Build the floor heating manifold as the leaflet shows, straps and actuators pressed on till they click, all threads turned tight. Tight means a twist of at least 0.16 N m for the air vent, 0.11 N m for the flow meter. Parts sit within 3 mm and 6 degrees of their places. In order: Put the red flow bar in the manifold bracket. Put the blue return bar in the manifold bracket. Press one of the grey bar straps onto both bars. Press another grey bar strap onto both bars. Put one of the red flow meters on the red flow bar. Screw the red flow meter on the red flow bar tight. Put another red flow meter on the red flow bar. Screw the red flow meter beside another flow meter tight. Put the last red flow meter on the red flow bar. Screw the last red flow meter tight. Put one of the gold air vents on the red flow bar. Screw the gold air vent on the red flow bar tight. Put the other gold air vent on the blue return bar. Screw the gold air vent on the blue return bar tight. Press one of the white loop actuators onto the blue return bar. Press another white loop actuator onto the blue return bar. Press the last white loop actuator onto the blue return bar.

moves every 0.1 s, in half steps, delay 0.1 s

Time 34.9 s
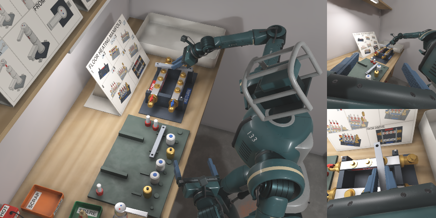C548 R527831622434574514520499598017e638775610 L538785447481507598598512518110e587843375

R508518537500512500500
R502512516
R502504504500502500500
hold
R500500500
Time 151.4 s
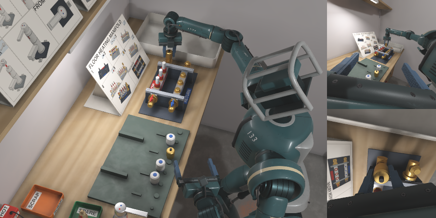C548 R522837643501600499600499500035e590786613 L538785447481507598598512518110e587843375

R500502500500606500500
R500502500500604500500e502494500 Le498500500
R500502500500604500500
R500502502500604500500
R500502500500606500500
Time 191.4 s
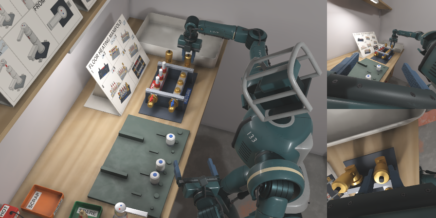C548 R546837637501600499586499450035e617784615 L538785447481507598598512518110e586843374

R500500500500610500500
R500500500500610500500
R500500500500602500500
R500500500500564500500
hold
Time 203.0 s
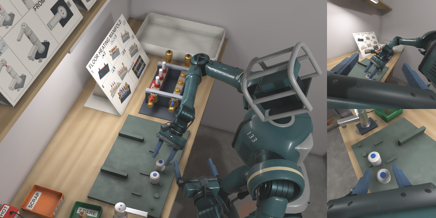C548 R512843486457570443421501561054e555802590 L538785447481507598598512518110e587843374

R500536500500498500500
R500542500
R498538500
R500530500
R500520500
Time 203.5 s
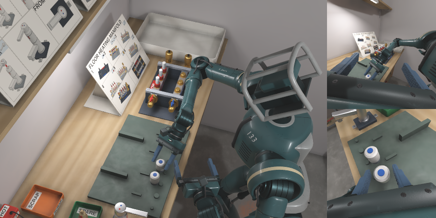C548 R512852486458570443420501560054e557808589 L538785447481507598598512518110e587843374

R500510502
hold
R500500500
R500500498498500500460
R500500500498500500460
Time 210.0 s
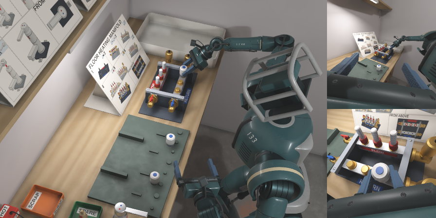C548 R537836614431570482475500597036e647784606 L538785447481507598598512518110e586843374

hold
hold
hold
R500498500500500500500
hold
hold
hold
R500500500
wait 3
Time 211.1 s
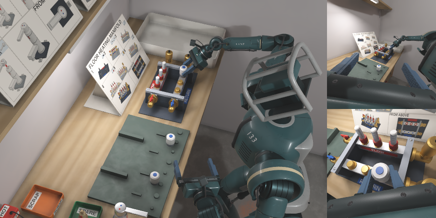C548 R537836614431570482475501597036e647784606 L538785447481507598598512518110e586843374

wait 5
R500500500500500500510
hold
hold
hold
R500488500
R500460500
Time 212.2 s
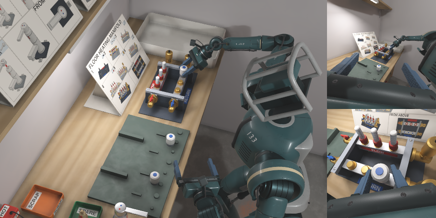C548 R537836614431570482475501597046e647784606 L538785447481507598598512518110e586843374

R499438488500496500507
R494430465500490500500
R486442440500486500500
R481472414500482500500e485504508
R478498399498482500500
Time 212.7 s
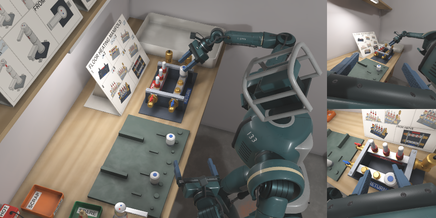C548 R536821607433570478469500595053e647782606 L538785447481507598598512518110e586843374

R477510395498482500500
R477514393500480500500
R479514395500480502500
R479516395498482502500
R479516395500482500500
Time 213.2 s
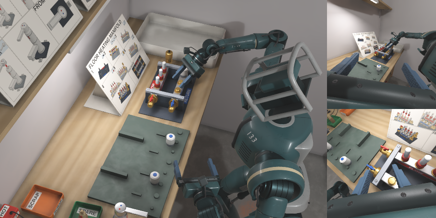C548 R529824575438570465451501587053e635781611 L538785447481507598598512518110e586843374

R477514395500480500500
R479514395500480500500
R479516395500482500500
R479516395498482500500
R479514397498480500500
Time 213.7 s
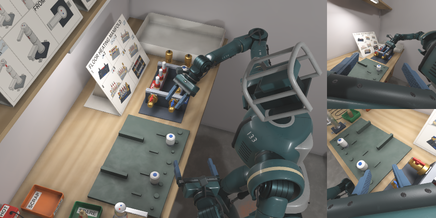C548 R522829546446570454436501577053e610786615 L538785447481507598598512518110e586843374

R479514397500480500500
R479516397500482502500e391520481
R479516395500482502500e390516470
R479514397500482500500e393526461
R481516397500482500500e397530449
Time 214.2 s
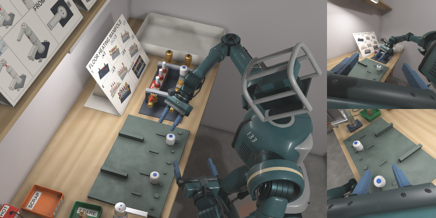C548 R516833517454570445423501564053e580793609 L538785447481507598598512518110e586843374

R479514397500482500500e403522446
R481514397500480500500e408518436
R481514397500480500500e415520429
R480514399498482500500e425518428
R481514408498484502500e437514429
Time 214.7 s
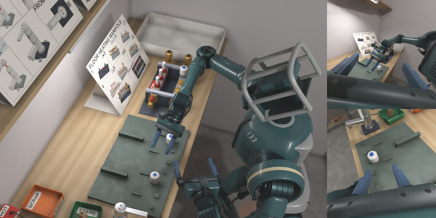C548 R510837489466570437413502549053e555799591 L538785447481507598598512518110e586843374

R482514418500486502500
R487516436500488500500
R492522457500490500500
R497520476500494500500
R499510490
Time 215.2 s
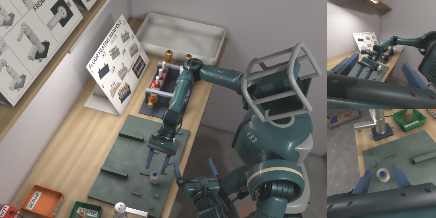C548 R507841471473570433408502539053e546801579 L538785447481507598598512518110e586843374

R500502498
hold
hold
R500518502500498502500
R500538502
R500544502
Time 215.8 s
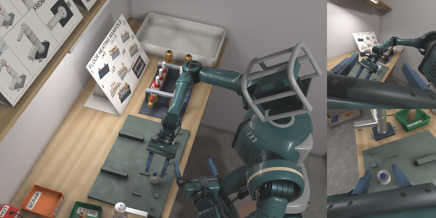C548 R507845470474569433407501538053e546804578 L538785447481507598598512518110e586843374

R500540500
R502532500
R500522500
R500512500
hold
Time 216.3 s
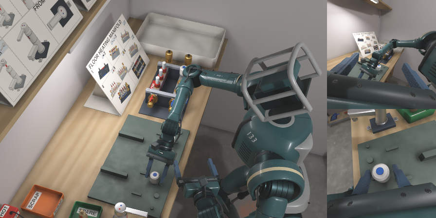C548 R507854470474569433407501538053e547809577 L538785447481507598598512518110e586843374

hold
R500498500500500500460
R500500500500500500460
R500500500500500500460
R500500500500500500460
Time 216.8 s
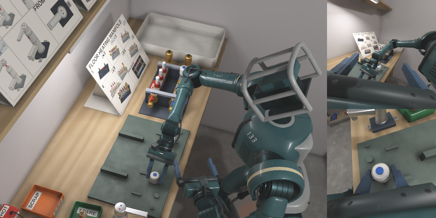C548 R507854470474569433407501538042e547809577 L538785447481507598598512518110e586843374

R500500500500500500490
R500500500500500500490
R500500500500500500490
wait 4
R500474504
R501446510500498500500e499468514
R507432531e509454533
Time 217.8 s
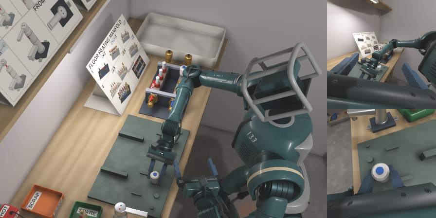C548 R507851471474569433407501538036e547805578 L538785447481507598598512518110e586843374

R514434558500498500500
R516446580
R519460590500496500500
R520472597
R522480601
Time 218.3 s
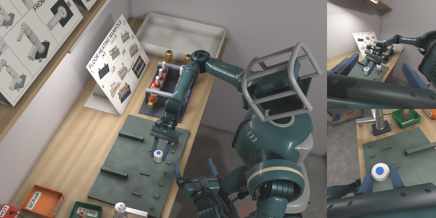C548 R511836490475569432406500535036e561797596 L538785447481507598598512518110e587843374

R521488603500498498500
R521490603500496500500
R522490601500496500500
R521490603
R519490603500498500500
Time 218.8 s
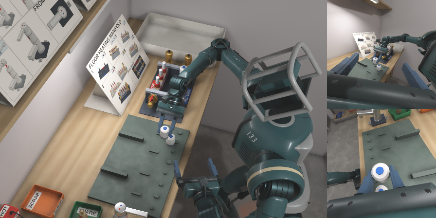C548 R517832518477569431406501533036e585793611 L538785447481507598598512518110e587843374

R520490601500496500500
R520490601
R520490601
R521490603500498500500
R521490603500496500500
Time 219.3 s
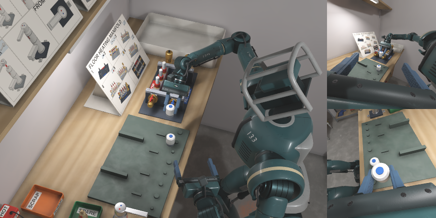C548 R523829543478569431405501531036e602788615 L538785447481507598598512518110e587843374

R520490601
R520490601500498500500
R521490603500498500500
R521490603500498500500
R520492601e514500501
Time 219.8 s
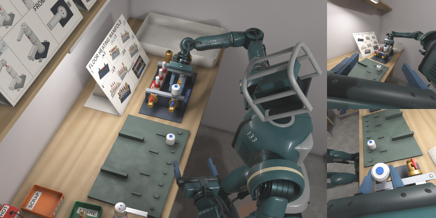C548 R529826574479568430404500528036e616783615 L538785447481507598598512518110e587843374

R518494594502496498500e506506501
R517504584
R515516568500498500500
R509528545
R503532524
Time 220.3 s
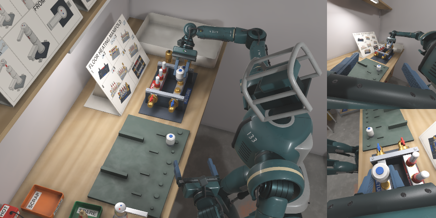C548 R534827597481568429404500526036e617784615 L538785447481507598598512518110e586843374

R501520510
hold
hold
hold
hold
R502510496
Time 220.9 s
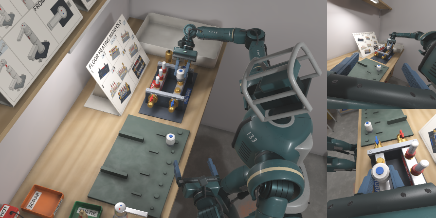C548 R535830599481568429404500526036e616784615 L538785447481507598598512518110e586843374

R507518495
R504518496502500498500
R502516498
R500514500500500500500
R500514500
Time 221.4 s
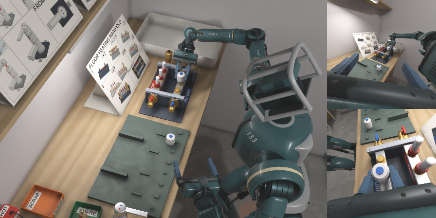C548 R536835598481569430404501526036e617784615 L538785447481507598598512518110e586843374

R500514500500500500500
R500516500
R500526500502500498500
R500536500504500496500
R500542500
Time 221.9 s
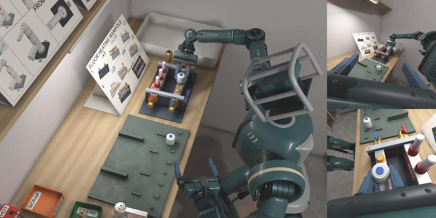C548 R535836598481568430404500527036e616784615 L539785447481507598598512518110e586843374

R500546500506500499500
hold
R500544500
R500532500504500496500
R500518500502500498500
R500506500
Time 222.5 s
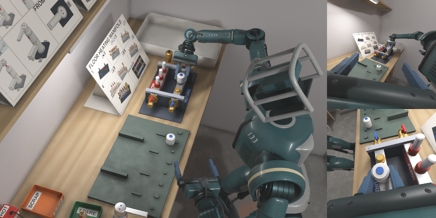C548 R535836598481568430404500527036e616784615 L539785447481507598598512518110e586843374

R500498500
R500496500
hold
hold
R500500500500500500500
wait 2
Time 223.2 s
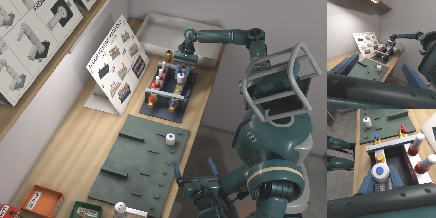C548 R535836598481568430404500527036e617784615 L538785447481507598598512518110e586843374

hold
R500500500500500500510
hold
hold
hold
R500490498
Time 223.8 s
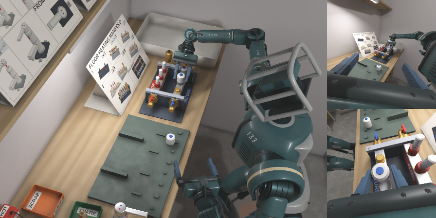C548 R535836598481568430404500527046e617784615 L538785447481507598598512518110e586843374

R500462496500502498500
R496444479502504498507
R491446447502508500500
R488462418500512500500
R486484402500514500500
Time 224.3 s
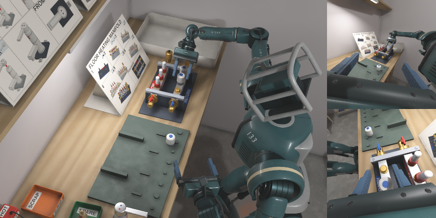C548 R534824588477569432405501532053e621782615 L538785447481507598598512518110e586843374

R485506396500514500500
R485520396500512500500
R485526398500512500500
R485528398500514500500
R485528398500514500500
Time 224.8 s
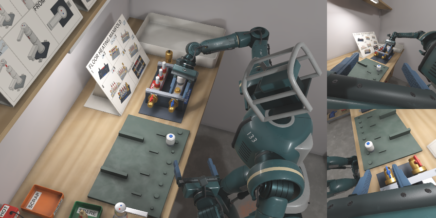C548 R529829559469570436410501544053e618783615 L538785447481507598598512518110e586843374

R485530398500512498500
R485530398500512498500
R484528400500514500500
R486526404500514500500
R489524416500512500500
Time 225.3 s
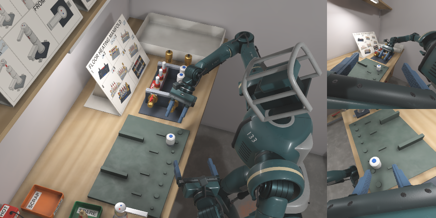C548 R525837531462571441416501555053e601791615 L538785447481507598598512518110e586843374

R491526433500510500500e435526485
R493528455500508500500e453520487
R495524475500506500500
R499514490
hold
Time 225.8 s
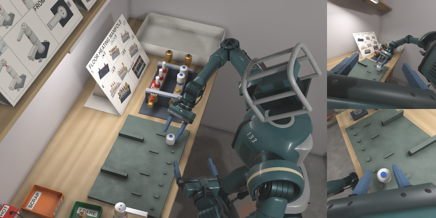C548 R523843520458571443420501560053e590797612 L538785447481507598598512518110e586843374

hold
R498520502502500500500
R498538504
R498542502
R500536500
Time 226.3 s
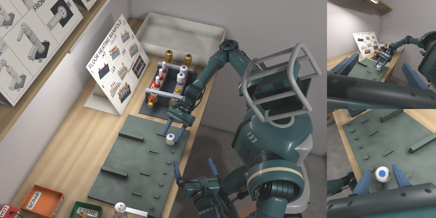C548 R523850520458572444420501560053e589799611 L538785447481507598598512518110e586843374

R500530500
R500522502
R500510500
hold
hold
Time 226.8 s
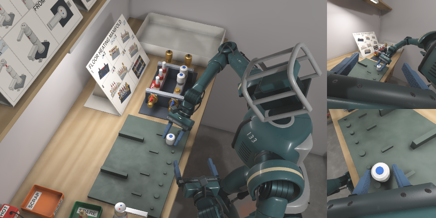C548 R523855520458572444420500560053e589801611 L538785447481507598598512518110e586843374

R500500500500500500460
R500500500500500500460
R500500500500500500460
R500500500500500500460
hold
hold
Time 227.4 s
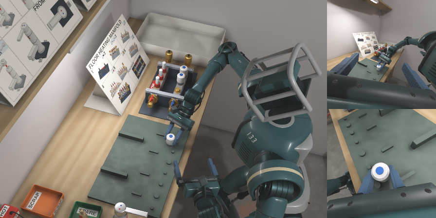C548 R523855520458572444420500560036e589801611 L538785447481507598598512518110e586843374

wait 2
R500476502500498500500
R501450506500496500500
R504432519500492500500
R506426537500490500500
R508432559500488500500
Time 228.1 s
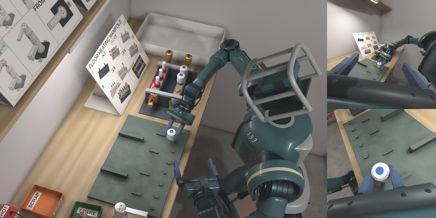C548 R523843524461572442418500557036e594795613 L538785447481507598598512518110e586843374

R508446575500486500500
R509458585500486500500
R511468590500486500500
R513478592500486500500
R512486594500486500500
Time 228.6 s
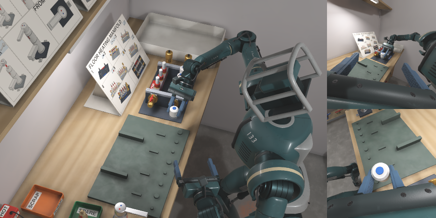C548 R526830546468572438411500546036e611786615 L538785447481507598598512518110e586843374

R512490596500486500500
R512492596500486500500
R511494592500486500500
R509496587500486500500
R510498579500488500500
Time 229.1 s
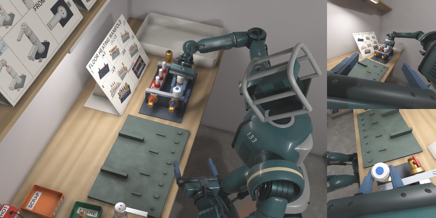C548 R530828572477571433406501533036e617783615 L538785447481507598598512518110e586843374

R509502565502492500500
R505512547502494498500
R503518530500494498500
R503514514
hold
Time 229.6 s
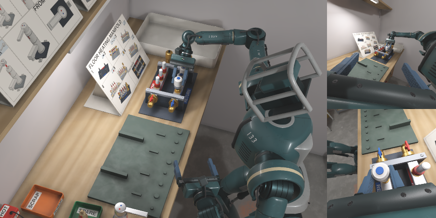C548 R532830586482571432404501526036e616784615 L538785447481507598598512518110e586843374

hold
hold
hold
hold
R500510500
R500520500
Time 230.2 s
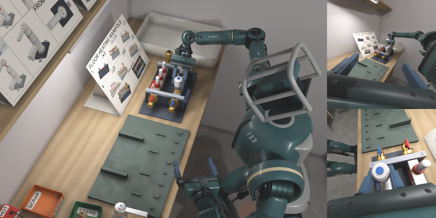C548 R532831586482571432404501526036e616784615 L538785447481507598598512518110e586843374

R500522498
R500520498
R500514500
R500512500
R500514500502500500500
